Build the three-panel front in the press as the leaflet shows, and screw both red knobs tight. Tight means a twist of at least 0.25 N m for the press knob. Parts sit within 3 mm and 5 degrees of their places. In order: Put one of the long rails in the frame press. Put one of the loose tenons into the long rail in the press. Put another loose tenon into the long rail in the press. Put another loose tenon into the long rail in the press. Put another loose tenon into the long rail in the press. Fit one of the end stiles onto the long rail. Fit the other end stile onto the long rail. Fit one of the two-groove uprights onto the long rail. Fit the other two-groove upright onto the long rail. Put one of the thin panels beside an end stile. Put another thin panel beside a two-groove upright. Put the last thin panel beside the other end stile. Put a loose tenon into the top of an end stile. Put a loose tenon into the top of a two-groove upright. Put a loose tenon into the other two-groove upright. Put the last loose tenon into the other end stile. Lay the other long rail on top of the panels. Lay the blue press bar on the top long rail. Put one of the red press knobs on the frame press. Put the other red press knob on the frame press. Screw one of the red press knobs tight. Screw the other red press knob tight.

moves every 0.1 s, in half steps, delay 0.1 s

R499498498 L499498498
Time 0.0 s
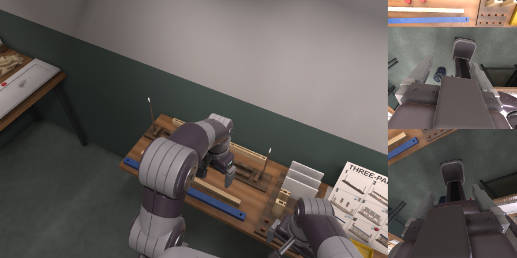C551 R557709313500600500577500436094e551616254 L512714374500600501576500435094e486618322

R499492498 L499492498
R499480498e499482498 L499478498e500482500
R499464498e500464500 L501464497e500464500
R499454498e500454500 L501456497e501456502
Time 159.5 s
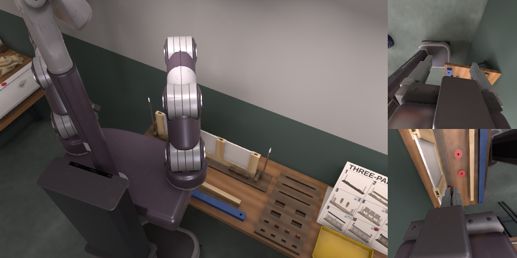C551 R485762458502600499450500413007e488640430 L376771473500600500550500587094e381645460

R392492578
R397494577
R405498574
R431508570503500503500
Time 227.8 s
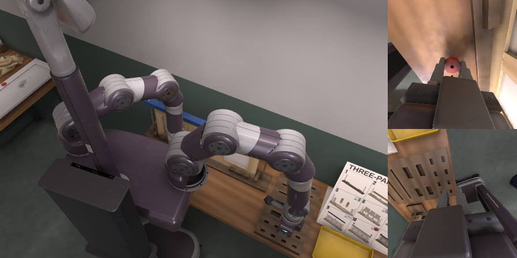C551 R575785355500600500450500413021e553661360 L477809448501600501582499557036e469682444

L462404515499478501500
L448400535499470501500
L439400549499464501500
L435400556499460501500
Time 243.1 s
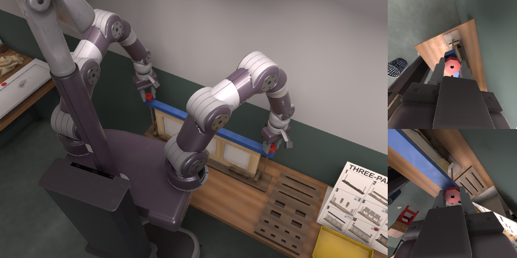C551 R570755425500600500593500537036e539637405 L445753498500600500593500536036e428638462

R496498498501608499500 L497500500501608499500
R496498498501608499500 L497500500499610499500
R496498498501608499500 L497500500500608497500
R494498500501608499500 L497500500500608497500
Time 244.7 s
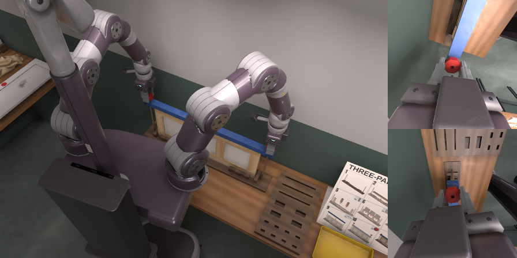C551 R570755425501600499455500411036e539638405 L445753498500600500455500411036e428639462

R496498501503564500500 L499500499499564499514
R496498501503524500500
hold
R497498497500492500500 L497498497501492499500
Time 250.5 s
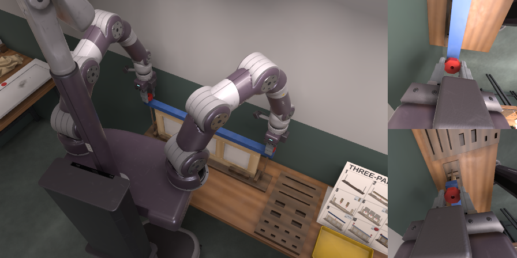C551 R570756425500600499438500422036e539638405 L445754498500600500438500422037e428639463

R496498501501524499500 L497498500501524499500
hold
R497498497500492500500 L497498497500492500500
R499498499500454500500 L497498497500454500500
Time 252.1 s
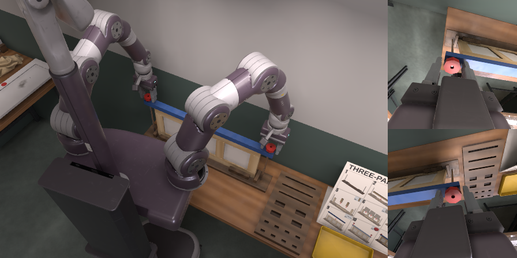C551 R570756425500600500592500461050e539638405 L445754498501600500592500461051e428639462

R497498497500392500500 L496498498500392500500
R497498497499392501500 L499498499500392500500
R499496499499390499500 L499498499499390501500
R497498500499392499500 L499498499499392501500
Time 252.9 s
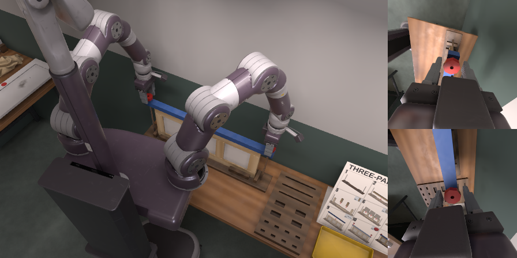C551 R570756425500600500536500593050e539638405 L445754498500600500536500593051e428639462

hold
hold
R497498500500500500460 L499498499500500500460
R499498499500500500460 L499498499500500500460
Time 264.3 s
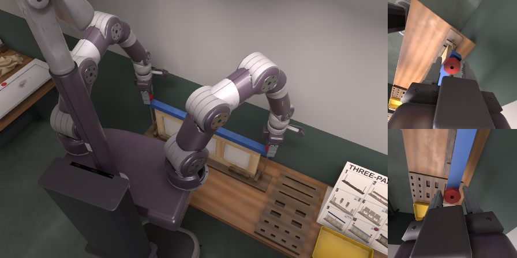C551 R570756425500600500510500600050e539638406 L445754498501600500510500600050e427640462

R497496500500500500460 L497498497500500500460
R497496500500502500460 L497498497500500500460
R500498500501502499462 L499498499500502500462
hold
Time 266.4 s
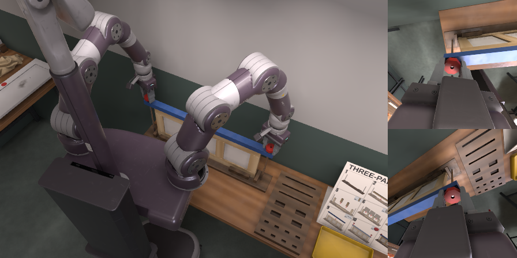C551 R570756425500600500560500420037e539638405 L445754498501600500560500420037e427640462

R494498500500608500500 L496498498500608500500
R494498500501608501500 L496498498501610499500
R494498500503608500500 L496498498501608499500
R494498500503610500500 L496500498500608500500
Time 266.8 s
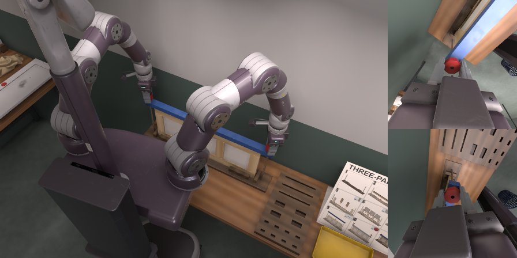C551 R570756425500600499484499401036e539638406 L445754498500600500484500401037e427640462

R494498500503610500500 L497500500500610500500
R496498501501602499514 L497500500500602500514
R496498501501564499500 L497500500500566500500
R496498501501524499500
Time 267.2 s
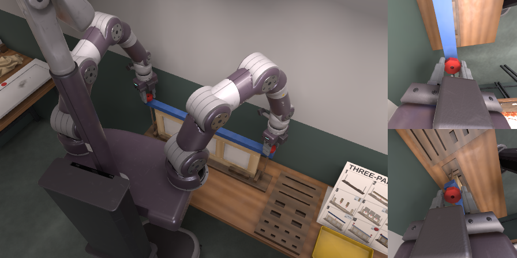C551 R570756425500600499421500438051e539638406 L445754498500600500421500438049e428640462

hold
R499498499500492500500 L497496497500492500500
R499498499500456500500 L497496497500454500500
R499498499500416500500 L499498499500414500500
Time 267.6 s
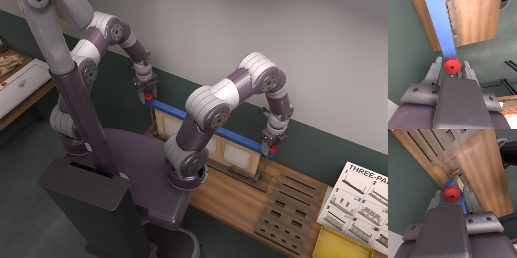C551 R570756426500600500422500438050e539638406 L445754498500600500422500438051e428640462

R497498497500394500500 L499500499500394500500
R499498499500390500500 L497500500500392500500
R497498500500392500500 L496498498500392500500
R497498500500390500500 L499498499500390500500
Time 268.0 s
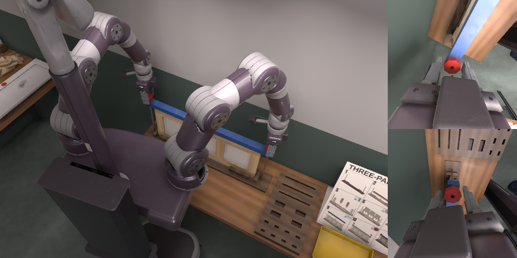C551 R570756425500600500486500401050e539639406 L445754498500600500486500401051e427640462

R497496497499390499500 L499498499500392500500
R499496499499392499500 L499498499500392500500
R497498500500392500500 L496498498499390501500
R497498500500392500500 L496500498499392501500
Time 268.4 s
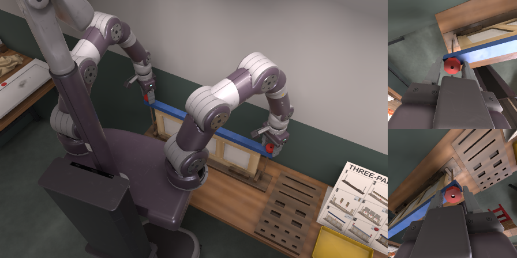C551 R570756425500600500562500422050e539638406 L445754498501600500562500422051e427640462

R499498499499392499500 L499500499500392500500
R497498497499392499500 L499498499500392500500
R497498497500392500500 L499498499500392500500
R499498499500392500500 L497498500500392500500
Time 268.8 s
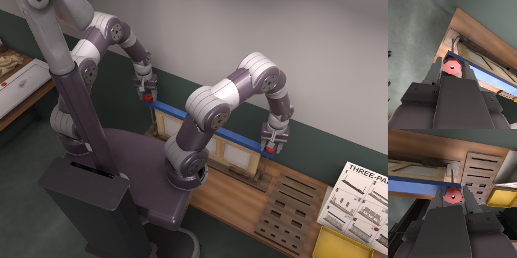C551 R570756425500600500600500490050e539638406 L445754498500600500600500490051e427640462

R499498499499392499500 L497498497500392500500
R497498500499390499500 L497498497500392500500
R496498498499392499500 L499500499500392500500
R499498499500392500500 L497500500499392501500
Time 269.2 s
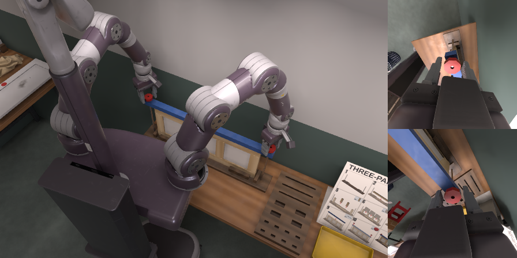C551 R570756425500600500576500565050e539638406 L445754498501600500576499565051e427640462

R499498499500392500500 L497498500499392501500
R499498499500400500500 L499498499501400501500
R496498498499434499500 L499498499501434501500
L497498497
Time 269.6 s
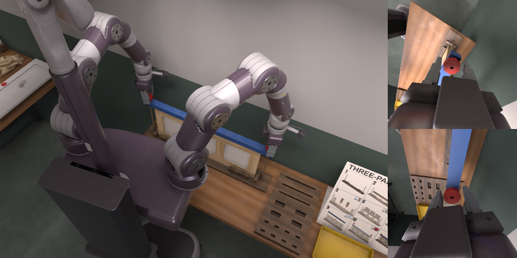C551 R570756425500600500513500599050e539639406 L445754498500600500513500599051e428640462

hold
R499496499500500500460 L496498498501500499460
R499498499500500500460 L497498500501500499460
R499498499500500500460 L499498499500500500460
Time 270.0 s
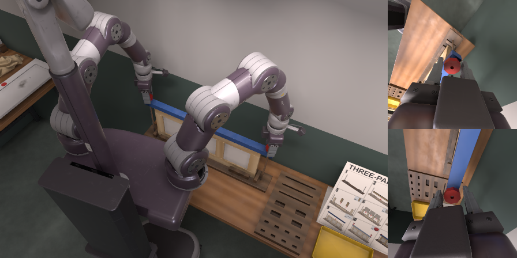C551 R570756425500600500508500600050e539638406 L445754498500600501508499600037e427640462

L499500499500500500490
L499500499499500499490
R500498500501500499463 L499500499499502499490
L499500499500502500500
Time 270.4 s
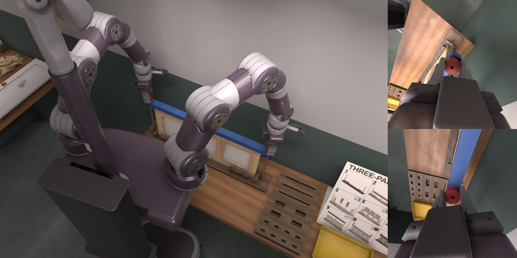C551 R570756425500600500508500600036e539639406 L445754498501600500508500600037e427640462

hold
hold
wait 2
R499498501500546500500 L499500499500544500500
R499498501501590501500 L499500499500588500500
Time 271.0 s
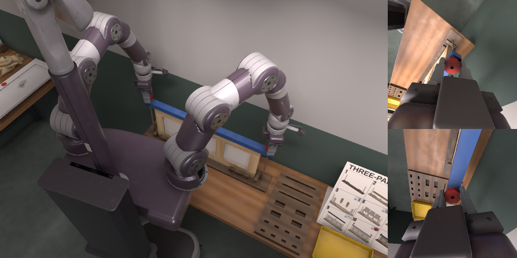C551 R570756425500600500511500599036e539638406 L445754498501600500511500599037e427640462

R499498499503608500500 L499500499500608500500
R499498499501610499500 L499500499500608500500
R499498499500610500500 L499500499501610499500
R499498499501608499500 L497500497500608497500
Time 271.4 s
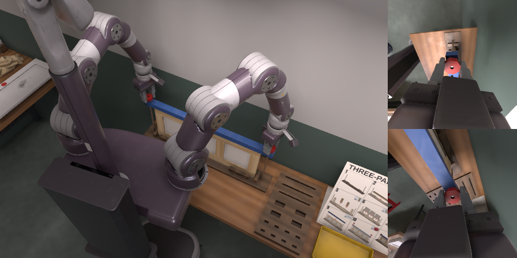C551 R570756425500600500578500562036e539639406 L445754498500600500578500562037e428640462

R497498497501608499500 L497500497499608499500
R497498497501610499500 L497500497499610499500
R496498498501608499500 L497500497500608497500
R496498498500610500500 L497500497500610497500
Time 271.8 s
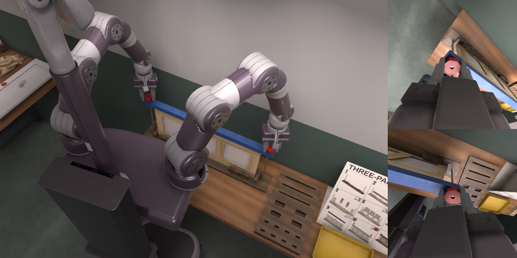C551 R570756426500600500599500487036e539638406 L445754498500600500599500487037e428640462

R496498498501608501500 L497500497499608499500
R495498497501608501500 L496500498499608499500
R495498497503610500500 L496500498499610499500
R493498498503608500500 L496500498499608499500
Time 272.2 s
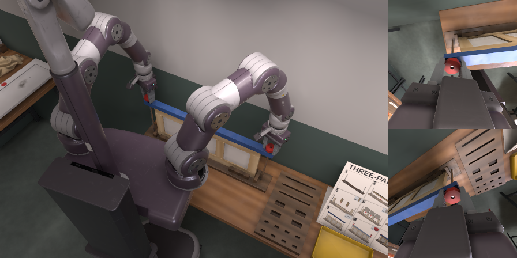C551 R570756425500600500560499420036e539639406 L445754498500600500559500419037e427640461

R493498498501608501500 L496500498499608499500
R493498498501610501500 L496500498499610499500
R494498500503608500500 L496500498499608499500
R493498501503610500500 L496500498499608499500
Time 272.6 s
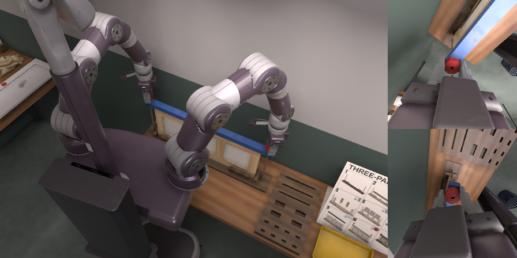C551 R570757425500600499484499401036e539639406 L445755498500600500484500401037e427640462

R493498501503610500500 L496500498500608500500
R493498501503602500514 L496500498501602499514
R494498503503564500500 L497500500501566499500
L497500500500524500500
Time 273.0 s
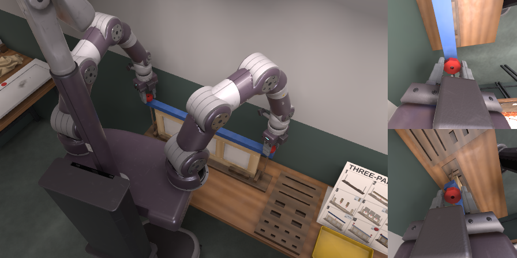C551 R570757425500600499421500439051e539639406 L445755498500600500421500439051e427640461

hold
R499498496500492500500 L499498499500492500500
R497498497500456500500 L499496499500454500500
R499498499500416500500 L497498497500414500500
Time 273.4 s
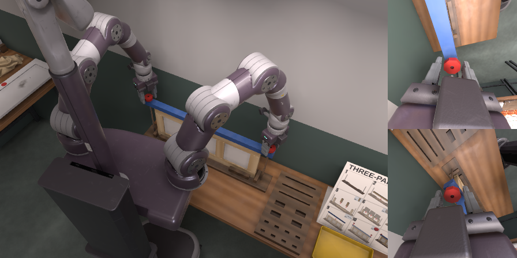C551 R570757425500600500422500438050e539639406 L445755498500600500422500438051e428640462

R497498500500394500500 L496498498500394500500
R497498500499390499500 L497500500500392500500
R497498500499392499500 L497498500500392500500
R499498499500392500500 L499498499500390500500
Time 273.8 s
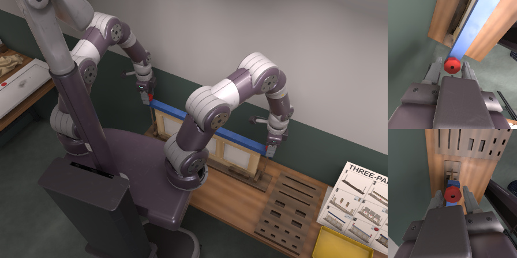C551 R570757425500600500487500401050e539639406 L445755498500600500487500401051e427640462

R497498497500392500500 L499498499500392500500
R497498497500392500500 L499498499499392501500
R499498499500392500500 L497498497499392501500
R499498499499392499500 L497500497500392500500
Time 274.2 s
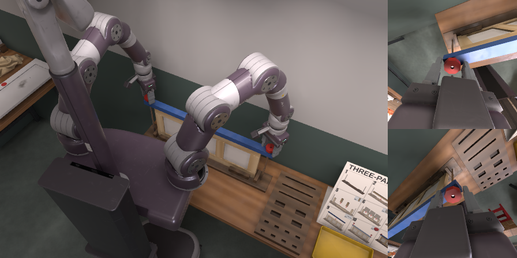C551 R570757425500600500562500421050e539639406 L445754498500600500562500422051e427640462

R497498500499392499500 L499500499500392500500
R497498500499390499500 L497498500500392500500
R499498499500392500500 L497498500500392500500
R497498497500392500500 L497498497500392500500
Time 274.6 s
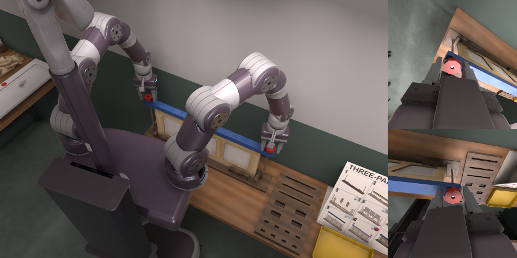C551 R570757426500600500599500490050e539639406 L445755498501600500599500489051e427640462

R497496497499390499500 L497498497500390500500
R497498500499390499500 L499498499500390500500
R497498500500392500500 L497500500499392501500
R499498499500392500500 L497500500499392501500
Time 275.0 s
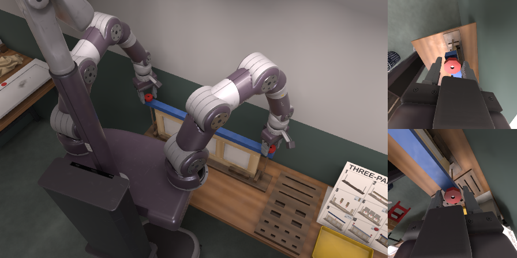C551 R570757425500600500576500565050e539639406 L445755498501600500576499565051e427640461

R499498499499392499500 L499498499500392500500
R499498499499398499500 L499498499501398501500
R496498498500436500500 L497498497500436500500
L497498497500476500500
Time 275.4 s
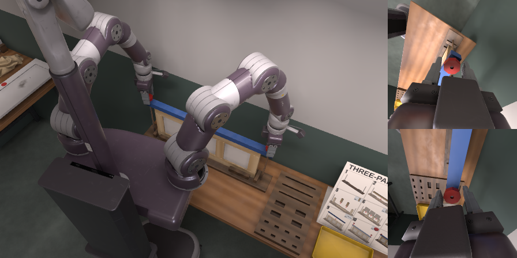C551 R570757425500600500512500599050e539639406 L445755498500600500512500599051e427640462

L497498500
R499496499500500500460 L497500500500502500460
R499498499500500500460 L497500500501500499460
R499498499501500499462 L499498499501500499460
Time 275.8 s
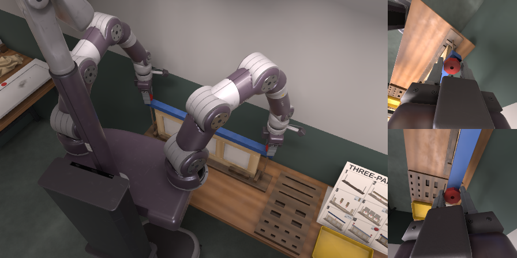C551 R570757425500600500508500600037e539639406 L445755498500600500508500600037e427640462

L499498499500500500490
L499498499500502500490
L499498499500502500490
L499498499500500500500
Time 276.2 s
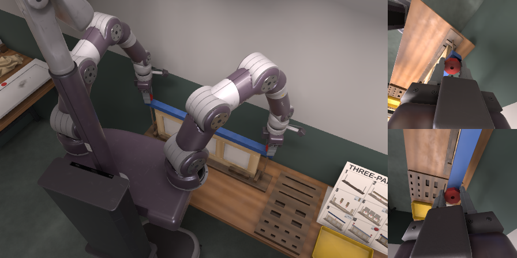C551 R570757425500600500508500600036e539639406 L445755498500600500508500600037e427640462

hold
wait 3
R500498500500548500500 L499498499500546500500
R500498500500594500500 L499498499500594500500
R499498499501614499500 L499498499501614499500
